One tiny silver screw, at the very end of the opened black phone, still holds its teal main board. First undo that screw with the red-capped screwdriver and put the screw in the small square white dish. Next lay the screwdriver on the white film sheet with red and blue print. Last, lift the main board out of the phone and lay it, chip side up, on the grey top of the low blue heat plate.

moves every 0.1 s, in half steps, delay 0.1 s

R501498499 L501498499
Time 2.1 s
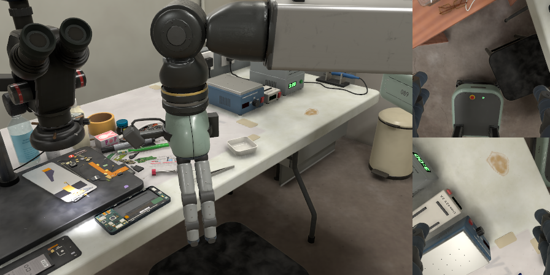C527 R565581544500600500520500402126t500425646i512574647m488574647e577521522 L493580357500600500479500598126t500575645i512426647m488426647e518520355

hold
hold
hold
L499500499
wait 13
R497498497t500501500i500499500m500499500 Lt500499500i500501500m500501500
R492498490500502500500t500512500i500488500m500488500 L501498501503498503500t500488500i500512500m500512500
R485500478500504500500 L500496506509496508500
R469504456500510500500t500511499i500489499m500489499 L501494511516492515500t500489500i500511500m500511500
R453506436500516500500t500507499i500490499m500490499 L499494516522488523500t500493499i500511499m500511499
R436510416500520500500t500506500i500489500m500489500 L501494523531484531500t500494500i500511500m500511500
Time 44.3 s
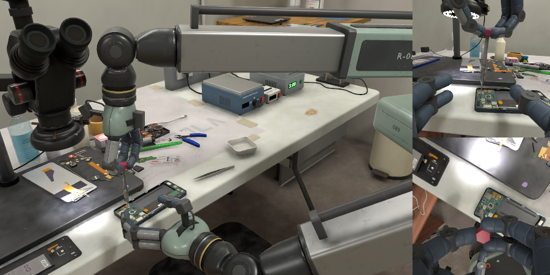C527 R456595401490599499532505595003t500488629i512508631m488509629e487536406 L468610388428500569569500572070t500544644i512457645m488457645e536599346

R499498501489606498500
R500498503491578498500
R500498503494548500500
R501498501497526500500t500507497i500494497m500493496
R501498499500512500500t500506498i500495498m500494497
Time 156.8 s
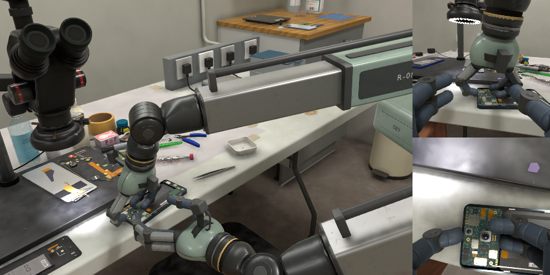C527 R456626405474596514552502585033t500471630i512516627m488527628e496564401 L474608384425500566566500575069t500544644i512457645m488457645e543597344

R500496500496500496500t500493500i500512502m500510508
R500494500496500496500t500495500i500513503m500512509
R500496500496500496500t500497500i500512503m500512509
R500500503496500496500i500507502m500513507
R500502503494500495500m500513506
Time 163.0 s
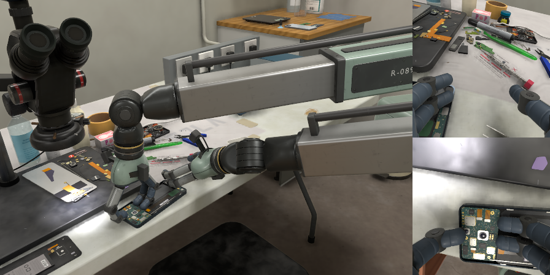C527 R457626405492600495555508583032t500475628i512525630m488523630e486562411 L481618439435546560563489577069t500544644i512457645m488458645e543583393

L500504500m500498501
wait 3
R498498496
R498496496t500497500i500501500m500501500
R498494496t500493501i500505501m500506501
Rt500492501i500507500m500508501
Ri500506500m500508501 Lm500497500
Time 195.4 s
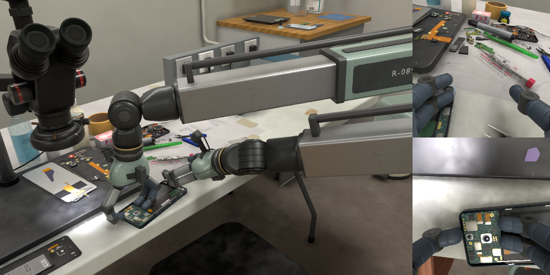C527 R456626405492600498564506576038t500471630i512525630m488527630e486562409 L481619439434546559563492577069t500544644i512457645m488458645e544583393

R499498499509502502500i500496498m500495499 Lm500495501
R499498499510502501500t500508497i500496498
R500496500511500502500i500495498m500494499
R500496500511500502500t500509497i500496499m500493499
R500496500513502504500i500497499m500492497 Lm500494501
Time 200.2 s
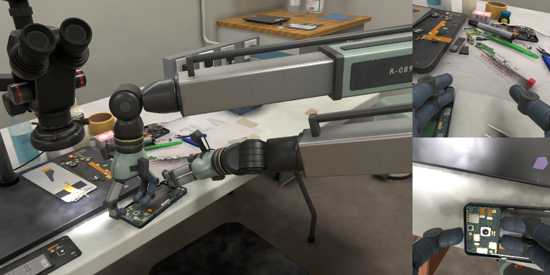C527 R457623404493599489551513585039t500472629i512528630m488528630e486560413 L481619439434546559563492577069t500544644i512457645m488458645e544583393

Rt500500501i500499500m500499500
R500498500t500498501i500501501m500501501
Lm500500501
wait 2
R499500499
R499504499
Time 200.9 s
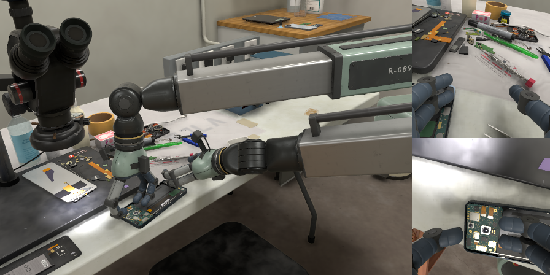C527 R457623404494599485548516586038t500472630i512527631m488527631e485560416 L481618439434546559563492577069t500544644i512457645m488458646e544583393

R499506499 Lm500499499
R499508499
R500506500
R500504500 Lm500499500
R501502501
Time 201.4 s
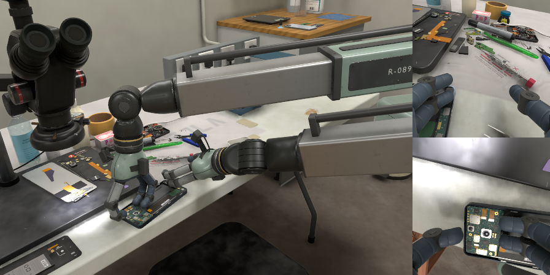C527 R457624404494599485548516586039t500471630i512527631m488527631e485562416 L481619439434546559563492577069t500544644i512457645m488458645e544583393

R500502500
hold
R501502499 Lm500499501
hold
hold
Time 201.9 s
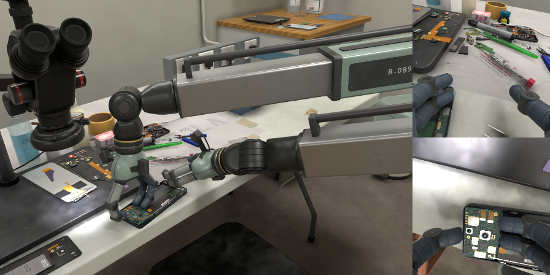C527 R457625404494599485548516586038t500471630i512526630m488527631e485562416 L481619439434546559563492577069t500544644i512457645m488457645e544583393

Ri500502501
hold
R500502500
Ri500502502 Lm500498500
R501504501
Ri500503502
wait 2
R501502499i500504503
R501498499i500505503
hold
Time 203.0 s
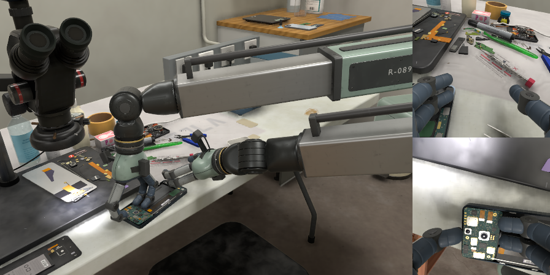C527 R457625405494599485548516586038t500471630i512526630m488527631e485562416 L481618439434546559563492577069t500544644i512457645m488457645e544583393

R500498500i500505503 Lm500498500
hold
hold
R501502499
Ri500501501
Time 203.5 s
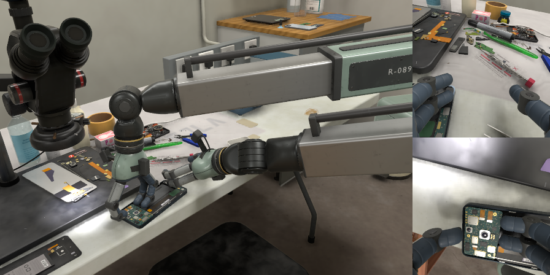C527 R457625405494599485548516586040t500471630i512530632m488527631e485562416 L481619439434546559563492577069t500544644i512457645m488457645e544583393

Ri500499499
Ri500498499
R500500500i500498499 Lm500498500
Ri500498499
Lm500497500
Rt500498500i500501499m500502500
Ri500502499
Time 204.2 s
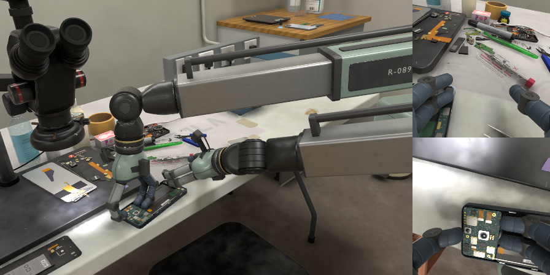C527 R457625405494599485548516586041t500470630i512528630m488528631e485562416 L481619439434546559563492577069t500544644i512457645m488457645e544583393

Rm500502500
Ri500501500
hold
R501494499
R501492499
R501490499 Lm500497501
R499492499t500501500
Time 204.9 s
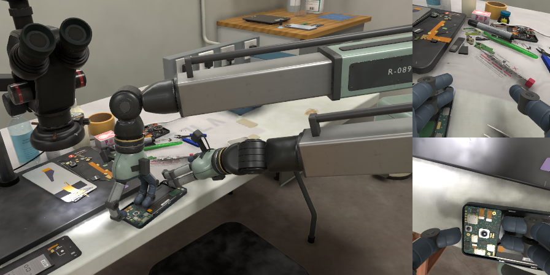C527 R457624405494599485548516586043t500469630i512530630m488529631e485562416 L481619439434546559563492577069t500544644i512457645m488457645e544583393

R499492499t500504499i500498500m500498499
Rt500502500m500498500
Rt500504499m500497499
R499498499t500506498i500495499m500495499
Rt500501500i500499500m500499500
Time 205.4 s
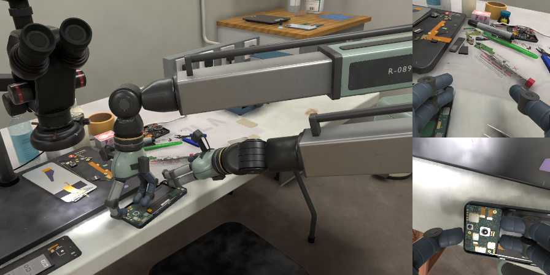C527 R457623405494599485548516586038t500473629i512528630m488527630e485561416 L482618439434546559563492577070t500544644i512457645m488457646e544583393

Rt500498501m500501501
Rm500502501
R501500499 Lm500498500
hold
Rt500496500i500504501m500504500
hold
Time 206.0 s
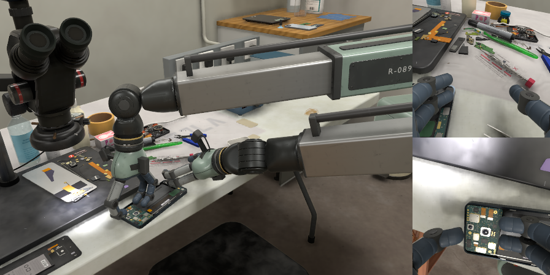C527 R457624404494599485548516586038t500472630i512527630m488527631e485561416 L481618439434546559563492577069t500544644i512457645m488457646e544583393

R500498500i500504500
Ri500502500 Lm500497499
hold
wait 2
R500498500501502501500
R500500500503508500500
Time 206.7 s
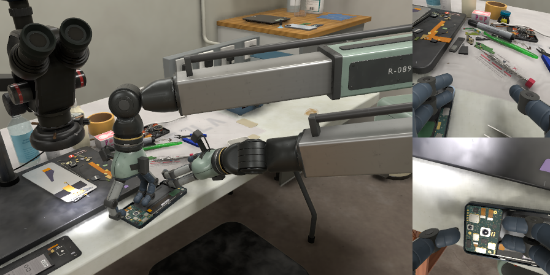C527 R457624404494599485548516586045t500468630i512531631m488531631e485561416 L481619439434546559563492577070t500544644i512457645m488456645e544583393

R497502500506516500500 Lm500498501
R497502500510522498500
R496504502513528501500 Lm500499501
R496504502514530502500
R497508500511524502500
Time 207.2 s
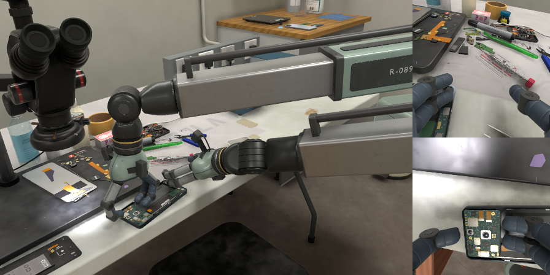C527 R456624405493599492560511579045t500468630i512531631m488531631e485561413 L481618439434546559563492577070t500544644i512457645m488457645e544583393

R499508499
R500508500503504500500
R500506500503500500500
hold
hold
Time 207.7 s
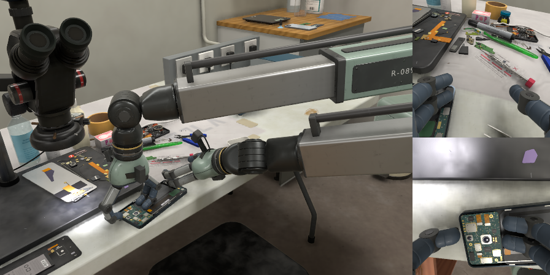C527 R456626405492600497566508574045t500468630i512531631m488530630e486562410 L481618439434546559563492577070t500544644i512457645m488457645e544583393

R500502500500500500500m500501501 L500502500
Rt500507500i500495500m500496501
hold
Ri500495500m500496501
R500502500t500499499i500495500m500500501 Lm500499500
Rt500500499i500499500m500499500
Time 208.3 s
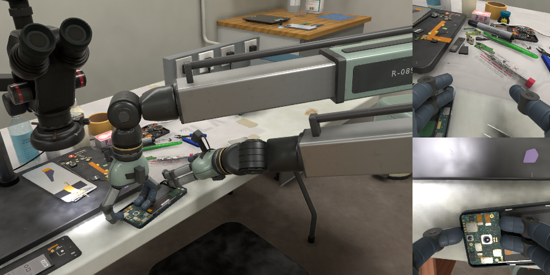C527 R456626405492600497566507574039t500471631i512526631m488528630e486562410 L482619439434546559563492577070t500544644i512457645m488457645e544583393

Rt500502498i500499499m500498499
Rm500499500
hold
L500504500
hold
Lm500500501
L500504500
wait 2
R500500500
R500498500
R500498500501500501500 Lm500499500
R500498500504500501500
hold
R500498500504500501500
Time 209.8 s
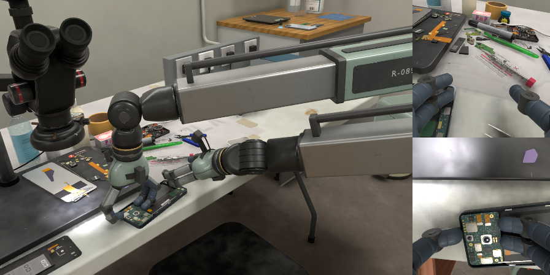C527 R456626405491600498566507575039t500471630i512526630m488528630e486562409 L481619439433545559563493577069t500544644i512457645m488457645e544584393

R500498500504500501500
R499496499506500500500 L500504500
R499496499506502500500
R500496497504502501500
R501498499i500498500m500498500
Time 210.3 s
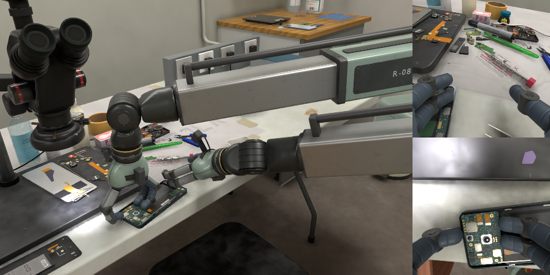C527 R456626405491600502566504575039t500471630i512526630m488528630e486562407 L481619439433545559563493577069t500544644i512457645m488457645e544584393

R501498499501500501500m500497499
Rt500502500 Lm500498500
Ri500499500
hold
Rt500501500i500499500
hold
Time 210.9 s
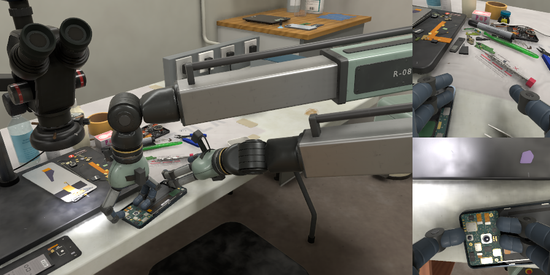C527 R456625405491599504567504574034t500474629i512523630m488527631e486562406 L481619439433545559563493577070t500544644i512457645m488457645e544584393

hold
Rt500499500i500502500m500499500 Lm500499501
Rt500496501i500505501m500501500
Rt500494501i500507501m500503500
R500500500m500503500
Rt500496500
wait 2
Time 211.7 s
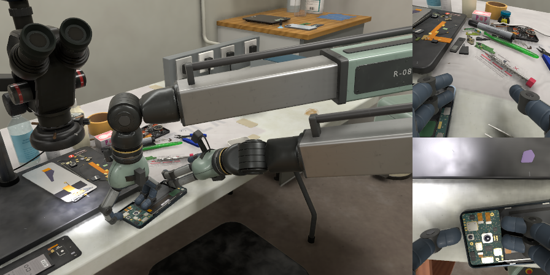C527 R456626405491599504567504574044t500469629i512530631m488530631e486562406 L481619439433545559563493577069t500544644i512457645m488457645e544584393

Lm500498500
hold
R500498500499496499500
R503500497494482497500
R504502496488472495500 Lm500498501
R504504496490476496500
R501504499
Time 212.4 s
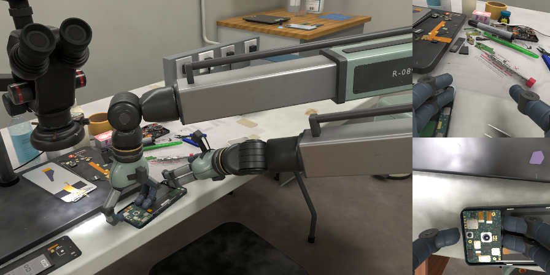C527 R456626405492600499558506581045t500468629i512530631m488530630e486562408 L481619439433545559563493577069t500544644i512457645m488457645e544584393

hold
Rt500505501i500495500m500495501
R500502500500500500500t500508501 L500506500
Rt500507500i500495500
Rt500500499i500499499m500500501
